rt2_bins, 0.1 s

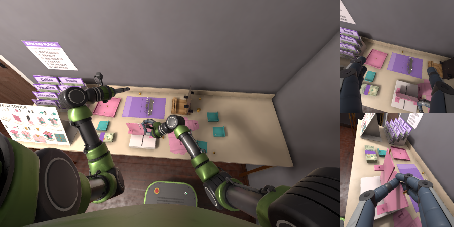R 468 186 209, 45 75 -49, 87 -24 42, 0, tips 0 -4 142, 12 5 146, -12 8 147. L 551 331 422, 70 12 -71, 17 -98 0, 126, tips 0 75 145, 12 -74 147, -12 -74 147. Base. Camera 100 6 1006, 50 4 -87, 7 -100 0

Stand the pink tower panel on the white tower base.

0 128 128 126 128 128 128 255 128 128 128 128 128 128 128 128 128 128 128 128 128 128 128 0 128 128 128 128 128 128 128 128 128 128 128 128
